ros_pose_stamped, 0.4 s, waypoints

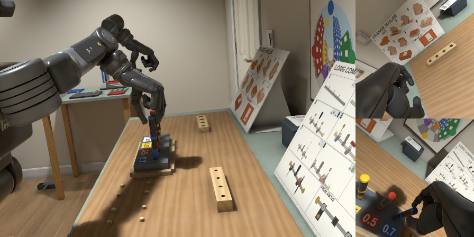R 494 -89 152, 0 -1 -100, 100 0 0, 11, tips 15 28 124, 15 64 125, 7 45 66, -10 42 59, -21 40 53. L 444 418 214, 0 0 -100, -100 0 0, 15, tips 17 -26 107, 17 -68 108, 6 -43 74, -9 -40 66, -21 -39 59. Base. Camera 581 -996 371, -2 97 -24, 100 0 -10
right_pose: {position: {x: 0.4940, y: -0.0893, z: 0.1522}, orientation: {x: 0.707, y: 0.708, z: -0.003, w: 0.001}}
right_gripper: {position: 0.0110}
right_thumb: {thumb_x: 0.0151, thumb_y: 0.0285, thumb_z: 0.1240}
right_index: {index_x: 0.0154, index_y: 0.0644, index_z: 0.1250}
right_middle: {middle_x: 0.0067, middle_y: 0.0445, middle_z: 0.0661}
right_ring: {ring_x: -0.0099, ring_y: 0.0422, ring_z: 0.0594}
right_little: {little_x: -0.0213, little_y: 0.0403, little_z: 0.0533}
left_pose: {position: {x: 0.4439, y: 0.4178, z: 0.2142}, orientation: {x: 0.706, y: -0.708, z: 0.001, w: 0.000}}
left_gripper: {position: 0.0148}
left_thumb: {thumb_x: 0.0173, thumb_y: -0.0258, thumb_z: 0.1065}
left_index: {index_x: 0.0172, index_y: -0.0680, index_z: 0.1077}
left_middle: {middle_x: 0.0063, middle_y: -0.0432, middle_z: 0.0740}
left_ring: {ring_x: -0.0095, ring_y: -0.0398, ring_z: 0.0656}
left_little: {little_x: -0.0215, little_y: -0.0391, little_z: 0.0592}
base: {forward: 0.0000, left: 0.0000, turn_left: 0.000}

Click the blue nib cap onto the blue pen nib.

right_pose: {position: {x: 0.4943, y: -0.0889, z: 0.1562}, orientation: {x: 0.707, y: 0.708, z: -0.002, w: 0.001}}
right_gripper: {position: 0.0141}
right_thumb: {thumb_x: 0.0151, thumb_y: 0.0269, thumb_z: 0.1240}
right_index: {index_x: 0.0152, index_y: 0.0670, index_z: 0.1251}
right_middle: {middle_x: 0.0057, middle_y: 0.0450, middle_z: 0.0715}
right_ring: {ring_x: -0.0099, ring_y: 0.0402, ring_z: 0.0650}
right_little: {little_x: -0.0213, little_y: 0.0398, little_z: 0.0565}
left_pose: {position: {x: 0.4438, y: 0.4177, z: 0.2143}, orientation: {x: 0.706, y: -0.708, z: 0.002, w: 0.000}}
left_gripper: {position: 0.0146}
left_thumb: {thumb_x: 0.0172, thumb_y: -0.0258, thumb_z: 0.1065}
left_middle: {middle_x: 0.0064, middle_y: -0.0432, middle_z: 0.0737}
left_little: {little_x: -0.0213, little_y: -0.0391, little_z: 0.0590}
base: {forward: 0.0000, left: 0.0001, turn_left: 0.000}
